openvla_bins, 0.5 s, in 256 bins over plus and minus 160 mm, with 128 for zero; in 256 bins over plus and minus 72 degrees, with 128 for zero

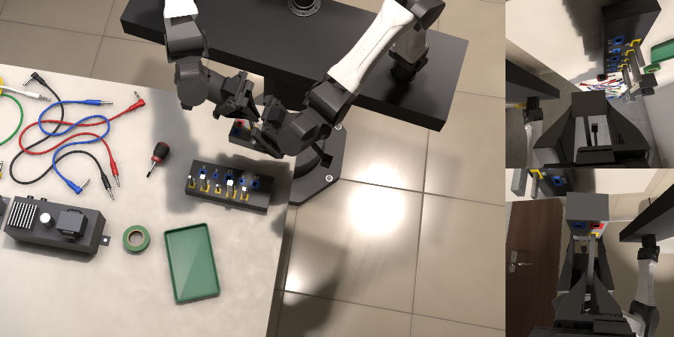R 3 -109 1363, 85 41 34, 32 -90 28, 7. L 21 -67 1433, -76 -1 65, -33 87 -36, 50. Camera 1461, 0 -37 -93

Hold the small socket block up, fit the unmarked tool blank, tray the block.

130 130 133 126 120 131 0 127 129 129 128 128 128 135
